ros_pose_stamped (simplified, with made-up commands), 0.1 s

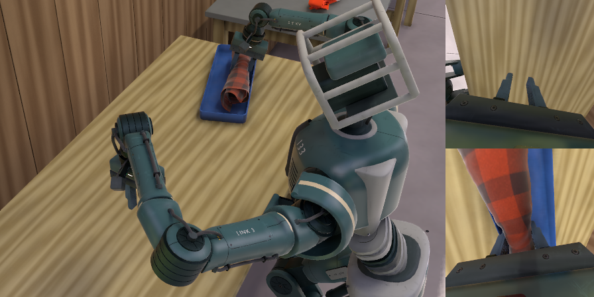R 490 -500 63, 26 8 -96, 93 26 27, 40. L 408 276 165, 0 1 -100, 99 -14 0, 30. Base. Camera -130 1099 1093, 30 -72 -62, -92 -40 2
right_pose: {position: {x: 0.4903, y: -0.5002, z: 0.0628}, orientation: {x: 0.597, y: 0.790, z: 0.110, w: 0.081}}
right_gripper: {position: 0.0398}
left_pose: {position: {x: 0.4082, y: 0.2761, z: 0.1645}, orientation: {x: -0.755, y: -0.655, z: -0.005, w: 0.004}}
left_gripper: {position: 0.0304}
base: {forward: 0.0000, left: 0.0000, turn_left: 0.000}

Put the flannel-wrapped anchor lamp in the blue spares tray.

right_pose: {position: {x: 0.5106, y: -0.4943, z: 0.0428}, orientation: {x: 0.597, y: 0.790, z: 0.112, w: 0.083}}
right_gripper: {position: 0.0299}
left_pose: {position: {x: 0.4080, y: 0.2763, z: 0.1645}, orientation: {x: -0.756, y: -0.655, z: -0.005, w: 0.005}}
base: {forward: -0.0001, left: 0.0000, turn_left: 0.000}
